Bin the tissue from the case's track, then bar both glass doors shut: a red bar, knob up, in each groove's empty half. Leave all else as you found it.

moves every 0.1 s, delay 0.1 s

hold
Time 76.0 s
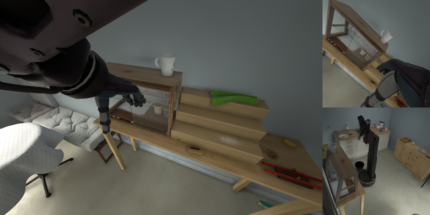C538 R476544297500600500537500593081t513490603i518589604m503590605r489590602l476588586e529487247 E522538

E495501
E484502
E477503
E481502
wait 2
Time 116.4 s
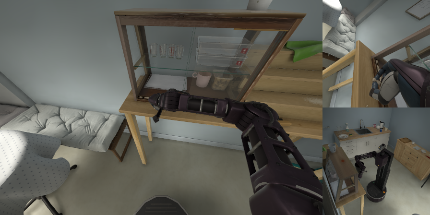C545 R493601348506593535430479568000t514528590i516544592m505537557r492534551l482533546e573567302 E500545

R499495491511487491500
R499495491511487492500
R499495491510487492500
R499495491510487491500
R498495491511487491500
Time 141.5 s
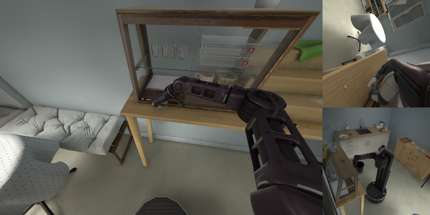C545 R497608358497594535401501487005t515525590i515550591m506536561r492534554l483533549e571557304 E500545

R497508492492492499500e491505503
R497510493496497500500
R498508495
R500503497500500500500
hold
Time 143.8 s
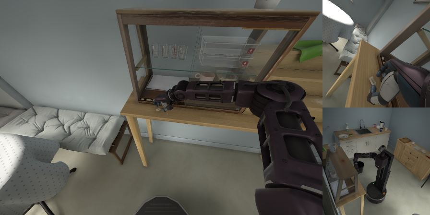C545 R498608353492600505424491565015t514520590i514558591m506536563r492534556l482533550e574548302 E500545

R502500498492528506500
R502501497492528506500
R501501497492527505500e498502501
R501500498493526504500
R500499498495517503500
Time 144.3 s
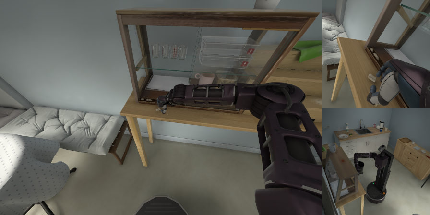C545 R499608352482598497464497593015t514520590i514558591m506536563r492534556l482533550e574550302 E500545

hold
hold
hold
hold
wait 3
R492506505
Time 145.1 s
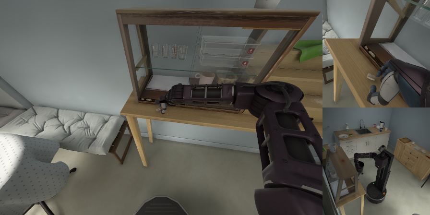C545 R500608352479598495478500598015t514520590i514558591m506536563r492534556l482533550e574549302 E500545

R486512510
R487516510
R492514505
R498509501
hold
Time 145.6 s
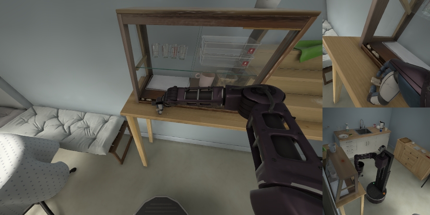C545 R496614355479598495478500598015t515520590i514558591m506536563r492534556l482533550e569553305 E500545

hold
hold
Rt500505500i500495500
hold
Ri501495500
Rt500502500i501495500
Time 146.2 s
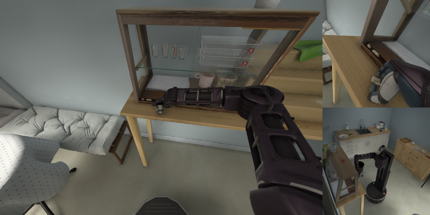C545 R496614356479598495478500598010t515523590i514555592m506536563r492534556l482533550e569554305 E500545

Ri501495500
Rt500502500i500495500
Rt500503500i500495500
Rt500503500i500495500
Rt500504500i501495500
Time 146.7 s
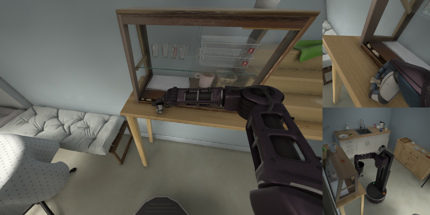C545 R496614356479598495478500598004t515526591i515549592m506536563r492534556l482533550e569554305 E500545

Rt500504500i501494499
Rt500505500i501494499
Rt500505499i501494498
Rt500505499i500499499
Rt500503498i500497498m500500499r500500499
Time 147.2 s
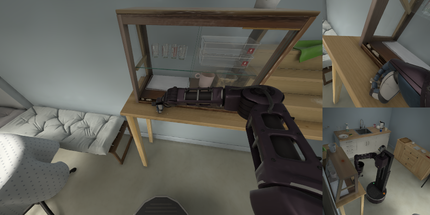C545 R496614356479598495478500598000t514530591i516544592m506536563r492534556l482533550e569554305 E500545

Rt500504498i500496498m500500498r500500498l500500498
Rm500500497r500500497
Ri501496498m500500497l500500498
Rr500500498l500500498
Rm500500498r500501498
hold
Rl500501499
hold
Rm500500499
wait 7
R499499499
R498495499
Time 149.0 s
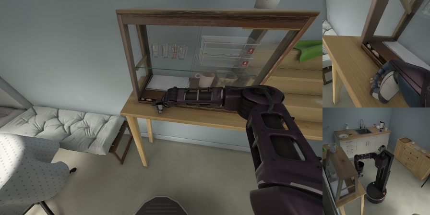C545 R496614356479598495478500598000t514530591i516543592m506536557r492535551l482534546e569554305 E500545

R498490499
R498482497
R499476495502499499500
R498480493505495496500
R497486492508490493500e500487499
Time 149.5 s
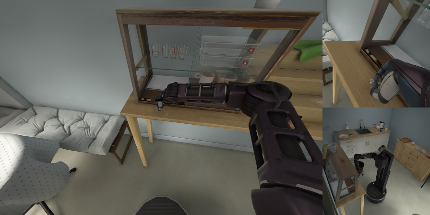C545 R496607355480598497477498597000t514530591i516543592m506536557r492535551l482534546e570550304 E500545

R496492492510487491500e500489499
R496493492511487491500e500490499
R497494491511487491500
R497494491510487492500
R497495491510487492500
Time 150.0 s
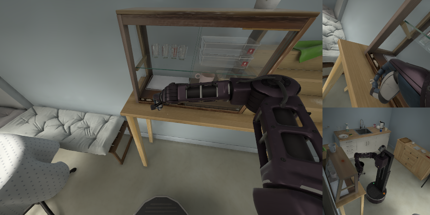C545 R495603351494599511456487589000t514530591i516542591m506536557r492535551l482534546e570545304 E500545

R497494492511487491500
R497494492511488491500
R497494491510488491500
R497495491510487492500
R497494491511487492500
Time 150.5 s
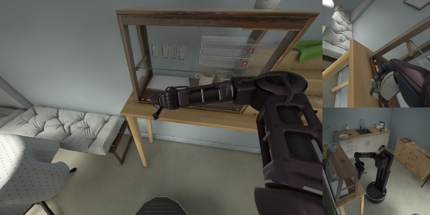C545 R494600348504596529435481573000t514530591i516542591m506536557r492535551l482534546e570543303 E500545

R497495491511487492500e500492498
R497495491511487491500
R497495491510487491500
R497495492510488491500
R498494492511488491500
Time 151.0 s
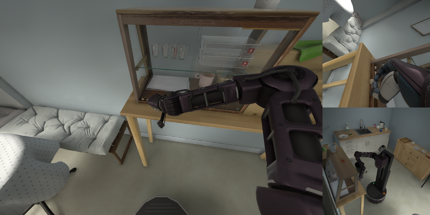C545 R493597345509587548417480552000t514530591i516542591m506536557r492535551l482534546e571539302 E500545

R498495491511487491500
R498495492510487492500
R498495492510487492500
R498495492511487491500
R498495492511487491500
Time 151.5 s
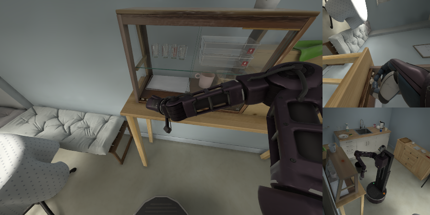C545 R493595342508575565405485529000t514530591i516542591m506536557r492535551l482534546e572537301 E500545

R498495492511487491500
R498495492510488492500e501491497
R498495492510488492500
R498496492510488492500
R499497495507492495500
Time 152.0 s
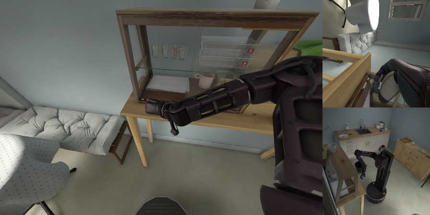C545 R492592339503561580400497506000t514530591i516542591m506536557r492535551l482534546e573533300 E500545

hold
R499500499500500499500
hold
hold
hold
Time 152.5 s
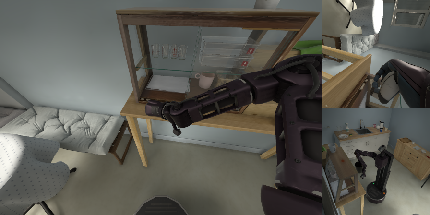C545 R492591338501557582400501501000t514530591i516542591m506536557r492535551l482534546e573532299 E500545

B500498497
B500492486
B501484471
B501476457
B501469446
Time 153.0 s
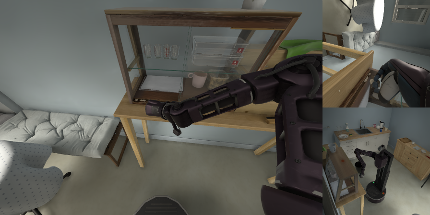C545 R493591338501557582400501501000t514530591i516542591m506536557r492535551l482534546e572532300 E500545

B501464437
B501460430
B500459428
B500460429
B501463435
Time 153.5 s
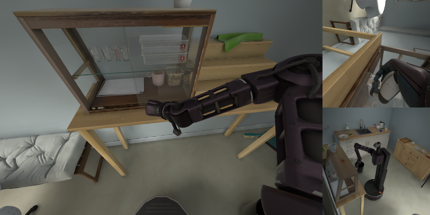C545 R492591338501557582400500501000t514530591i516542591m506536557r492535551l482534546e569532300 E500545

B501467442
B501474454
B501481467
B500489481
B501495491
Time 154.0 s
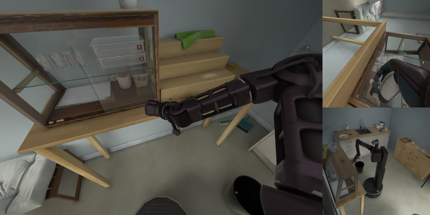C545 R491591338501557582400500501000t514530591i516542591m506536557r492535551l482534546e571532300 E500545

B504495488
B508488474
B512480459
B515474448
B518469438
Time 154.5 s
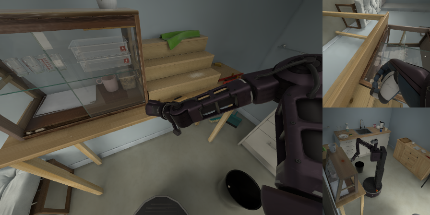C545 R493591338501557582400501501000t514530591i516542591m506536557r492535551l482534546e571532300 E500545

B519466431
B519465429
B520465429
B519467432
B517471440
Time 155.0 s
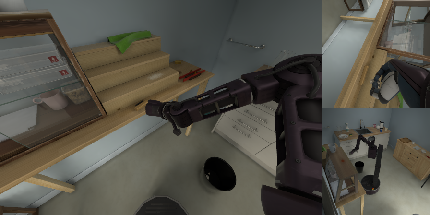C545 R492591338501557582400500501000t514530591i516542591m506536557r492535551l482534546e569532300 E500545

B514475450
B511481462
B507489477
B503496490
B504497490
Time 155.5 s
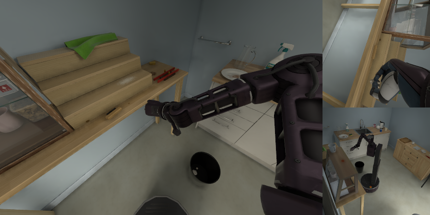C545 R491591338501557582400500501000t514530591i516542591m506536557r492535551l482534546e571532299 E500545

B511494478
B519489463
B526484450
B530481440
B533478432
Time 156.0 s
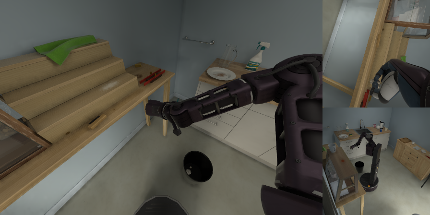C545 R492591338501557582400501501000t514530591i516542591m506536557r492535551l482534546e571532299 E500545

B535477428
B535477429
B533479432
B530481439
B526484448
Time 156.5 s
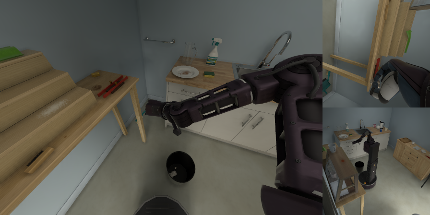C545 R492592338501558582400500501000t514530591i516542591m506536557r492535551l482534546e570532298 E500545

B519488461
B512492475
B505497490
hold
hold
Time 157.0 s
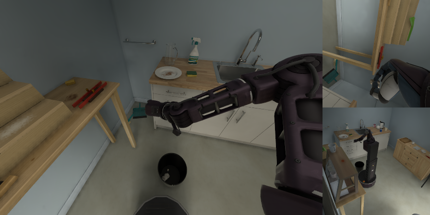C545 R492591337501557582400500501000t514530591i516542591m506536557r492535551l482534546e572532299 E500545

hold
hold
hold
hold
hold
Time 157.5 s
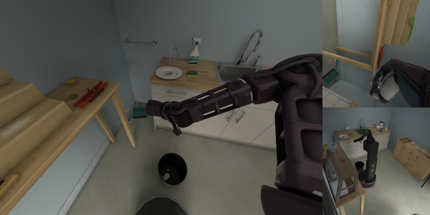C545 R492591338501557582400500501000t514530591i516542591m506536557r492535551l482534546e573532299 E500545

R517511497497501498500
R537522496493502496500
R548528495491502495500
R547528495491502495500e538517479
R543530495491502495500e536526479
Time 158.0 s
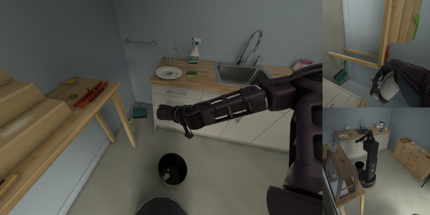C545 R507600336506564576400506503000t514530591i516542591m506536557r492535551l482534546e582534295 E500545

R539532496491502495500e531527480
R533535497491502495500e522524485
R527539497491502495500e515524490
R520543498491502495500
R514547499491502495500
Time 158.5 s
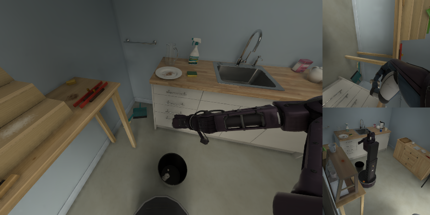C545 R525619334514575565401514504000t514530591i516542591m506536557r492535551l482534546e595547286 E500545

R507550499491502495500
R502553500491502495500e486529513
R499555500490502495500e483531514
R499555500491502495500e479529515
R499554500491502495500
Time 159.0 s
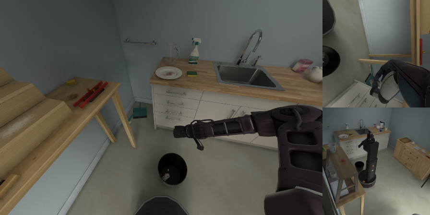C545 R528646334522583551403523505000t514530591i516542591m506536557r492535551l482534546e590561292 E500545

R498555500491502495500
R498554501491502495500e472531511
R498556501491502495500e473536506
R499555500491502495500e471538503
R499556500491502495500e466538502
